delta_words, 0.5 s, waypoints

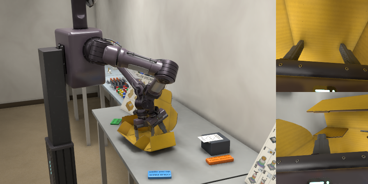R 120 721 1768, 42 88 20, -79 47 -39, 0. L 13 797 1849, 6 99 -13, 90 0 44, 90. Base. Camera 813, -1 27 96, 100 4 0

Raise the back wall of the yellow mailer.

R left 2 down 12 near 2 tipleft 1 open 1 L left 20 up 80 away 20 tipaway 0 close 14 B499500500
